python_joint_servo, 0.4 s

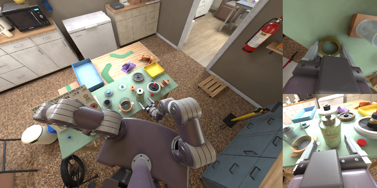R joints -32 64 74 46 -18 -79 -2, 402 102 101, 62 74 -25, 76 -65 1, 94. L joints 97 58 47 81 2 -6 -16, 24 477 14, 0 0 -100, 99 -14 0, 71. Torso joints 938. Base. Camera 5 21 938, 48 13 -86, 27 -96 0
right.servo_j([-0.552, 1.109, 1.300, 0.803, -0.311, -1.382, -0.027])
right.gripper.move(0.094)
left.servo_j([1.694, 1.015, 0.814, 1.409, 0.027, -0.100, -0.286])
left.gripper.move(0.071)
torso.move(0.938)
base.move(0.000, 0.000, 0.000)

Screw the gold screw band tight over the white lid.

right.servo_j([-0.551, 1.110, 1.300, 0.803, -0.312, -1.383, -0.027])
left.servo_j([1.670, 0.926, 0.835, 1.485, 0.041, -0.110, -0.255])
left.gripper.move(0.061)
